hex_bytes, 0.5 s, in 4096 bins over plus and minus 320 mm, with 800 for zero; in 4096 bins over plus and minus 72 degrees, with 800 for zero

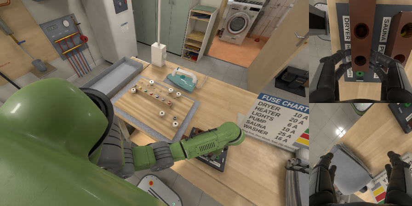R 591 559 24, 0 100 1, -29 -1 96, 126, tips 18 -74 147, 18 74 147, -18 74 147, -18 -74 147. L 304 724 203, -4 100 0, 48 1 87, 35, tips 18 25 146, 18 -26 146, -18 -26 146, -18 25 146. Base. Head 37 53. Camera 764, 0 80 61, 100 0 0

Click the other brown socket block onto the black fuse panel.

8008008008008008000008008008008008008008008008008008008007F88007F6800800800D60800800800800800800800800800800800800800800800800800
